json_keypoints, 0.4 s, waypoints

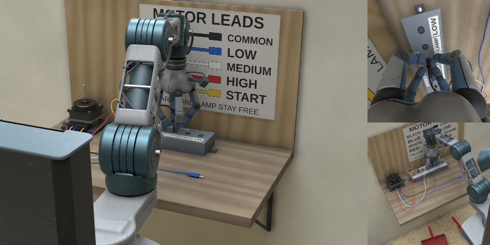R 672 109 74, -1 0 -100, -54 84 1, 32, tips 0 -25 157, 26 0 157, 0 25 158, -25 0 158. Camera -833 -554 719, 86 36 -37, 39 -92 0
{"arm": {"points": [672.5, 108.5, 194.4, 685.8, 87.2, 74.2, 657.9, 130.6, 74.5], "thumb": [0.0, -25.5, 157.0], "index": [25.6, 0.0, 157.4], "middle": [0.0, 25.1, 157.7], "ring": [-24.8, 0.0, 157.6]}}

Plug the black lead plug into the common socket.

{"arm": {"points": [672.1, 110.2, 194.2, 682.9, 92.8, 74.1, 660.6, 127.5, 74.2], "thumb": [0.0, -21.3, 158.0], "index": [20.5, 0.0, 157.4], "middle": [0.0, 19.1, 157.7], "ring": [-19.8, 0.0, 157.6]}}
